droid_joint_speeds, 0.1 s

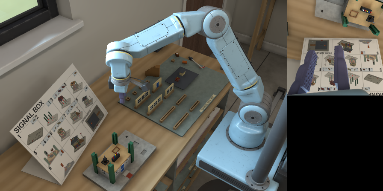R joints -12 29 43 85 -46 87 4, 457 336 303, 0 1 -100, -48 88 0, 30. Torso joints 543. Base. Camera -74 943 1062, 43 -60 -68, -82 -58 0

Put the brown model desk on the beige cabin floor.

[0.59, -0.18, 0.03, 0.50, 0.25, -0.44, -0.43, 0.58, 0.000, 0.000, 0.000, 0.00]
